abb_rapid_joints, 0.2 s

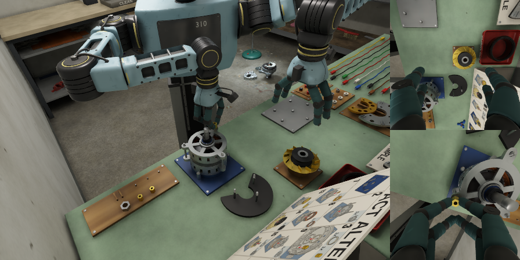R joints 90 16 -89 116 -89 91 -39, 315 22 123, 0 0 -100, 76 -65 0, 7, tips 18 -11 130, 19 13 130, -19 5 128, -19 -5 128. L joints 129 58 -116 113 -69 90 80, 423 241 220, 0 0 -100, 87 49 0, 108, tips 19 62 132, 19 -62 131, -19 -62 131, -19 63 131. Torso joints 699. Base. Camera 917 -51 611, -76 3 -65, 11 99 -9
T_ROB_R: MoveAbsJ [89.9,15.7,-88.7,116.5,-89.5,91.1,-38.7], vmax, fine, tool0;
T_ROB_R: g_MoveTo 6.9;
T_ROB_R: Set_thumb [18.3,-10.5,129.9];
T_ROB_R: Set_index [18.6,12.5,129.7];
T_ROB_R: Set_middle [-18.6,5.3,128.0];
T_ROB_R: Set_ring [-18.6,-4.8,128.1];
T_ROB_L: MoveAbsJ [129.4,58.4,-116.3,113.5,-69.0,90.0,79.6], vmax, fine, tool0;
T_ROB_L: g_MoveTo 108.3;
T_ROB_L: Set_thumb [18.8,62.0,131.5];
T_ROB_L: Set_index [18.6,-62.5,131.4];
T_ROB_L: Set_middle [-18.6,-62.3,131.1];
T_ROB_L: Set_ring [-18.6,62.5,131.1];
Set_torso [698.9];
Set_base [0.0,0.0,0.0];

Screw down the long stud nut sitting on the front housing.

T_ROB_R: MoveAbsJ [90.1,13.8,-88.7,115.8,-89.4,91.0,-7.3], vmax, fine, tool0;
T_ROB_R: g_MoveTo 0.0;
T_ROB_R: Set_thumb [18.4,21.2,107.1];
T_ROB_R: Set_index [18.6,-31.9,91.8];
T_ROB_R: Set_middle [-18.6,-33.1,92.5];
T_ROB_R: Set_ring [-18.6,33.7,92.2];
T_ROB_L: MoveAbsJ [129.4,58.5,-116.3,113.5,-69.1,90.0,79.6], vmax, fine, tool0;
T_ROB_L: g_MoveTo 108.9;
T_ROB_L: Set_thumb [18.8,62.3,131.4];
T_ROB_L: Set_index [18.6,-62.9,131.2];
T_ROB_L: Set_middle [-18.6,-62.8,131.8];
T_ROB_L: Set_ring [-18.6,62.9,131.5];
Set_base [0.1,-0.2,0.0];
